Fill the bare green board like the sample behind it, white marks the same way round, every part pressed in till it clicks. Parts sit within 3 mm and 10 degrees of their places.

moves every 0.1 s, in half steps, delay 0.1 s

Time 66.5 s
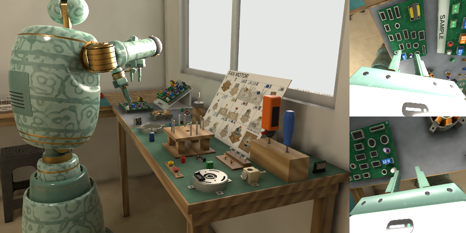C514 R436578651530595512537500407040e475506600 L442557690500600500599500488035e372521681

B479470506
B478468506
B476465506
B475463507
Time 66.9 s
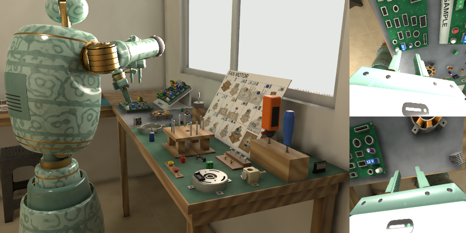C514 R439578636529595512538500408040e479506585 L444557675500600500599500490035e375521665

B473461508
B472459508
B470457508
B469456508
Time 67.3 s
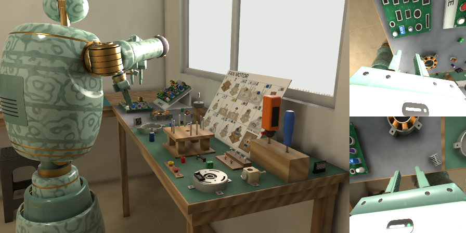C514 R444578617529595513541500409040e485506567 L448557656500600500600500492035e379521644

B468454508
B467452509
B467451509
B466450509
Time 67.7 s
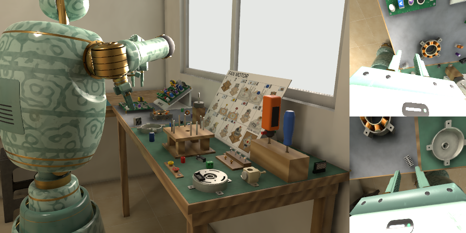C514 R449578595529595514543500410040e492506546 L452557634500600500600500495035e384521620

B465450509
B465449510
B464448510
B464448510
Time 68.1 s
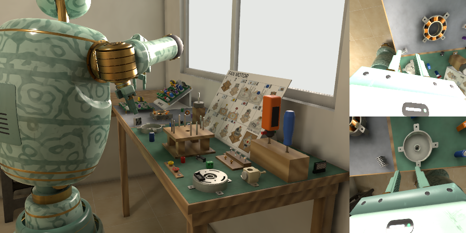C514 R456578571528595515546500411040e500506523 L458557611500600500600500498035e389521594

B464448509
B464447509
B464447510
B464448510
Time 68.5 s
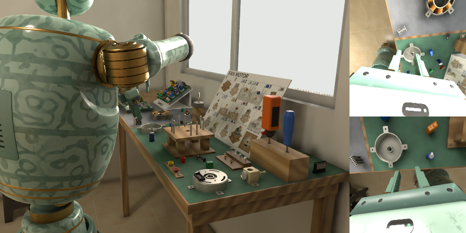C514 R464578547528595515548500412040e509506500 L464557586500600500600500500035e397521568

B465449510
B465450509
B466450509
B467451509
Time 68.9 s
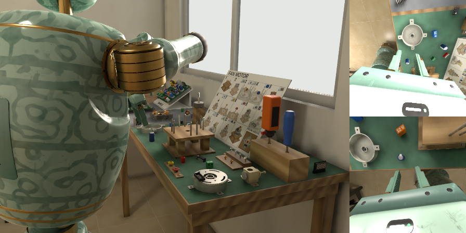C514 R472578523527595516551500414040e518506478 L471557563500600500600500503035e404521542

B467452509
B468454509
B469456509
B471457508
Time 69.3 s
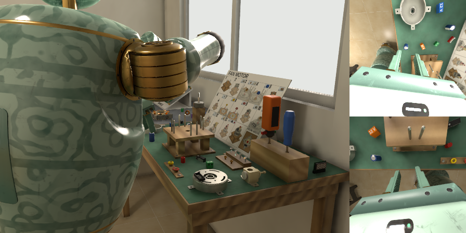C514 R480578502527595517553500415040e527506458 L478557541500600500600500506035e411521519

B472459507
B473461507
B474463507
B476465507
